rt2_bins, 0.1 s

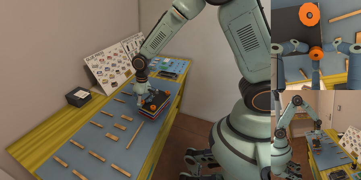R 419 48 93, 1 1 -100, 73 69 1, 35, tips 0 -25 132, 22 13 133, -22 12 133. Base. Camera 160 536 575, 43 -70 -58, -87 -49 -5

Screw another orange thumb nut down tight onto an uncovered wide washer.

0 128 128 128 129 129 171 193 128 128 128 128 128 128 128 128 128 128 128 128
